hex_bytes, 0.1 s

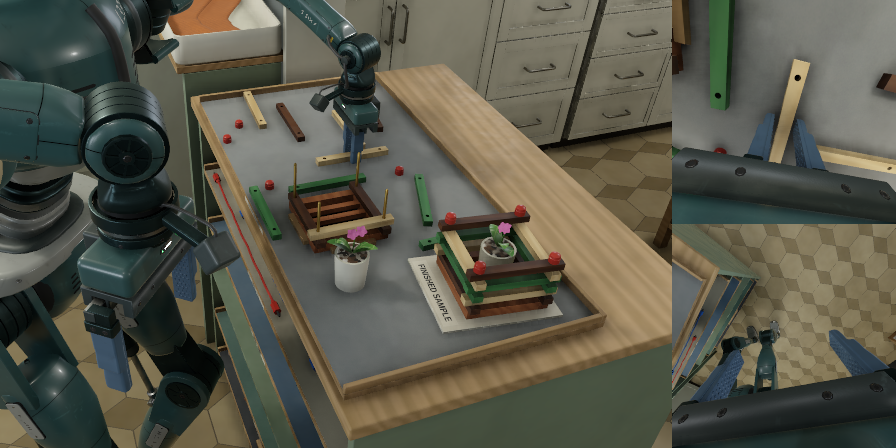R -144 490 467, 0 100 0, -32 0 -95, 110. L 69 753 1212, 0 100 0, -36 0 93, 26. Base. Camera 781, 3 61 79, 100 -5 0

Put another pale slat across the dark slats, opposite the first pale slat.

800800800800800800000800800800800800800FFF800800800
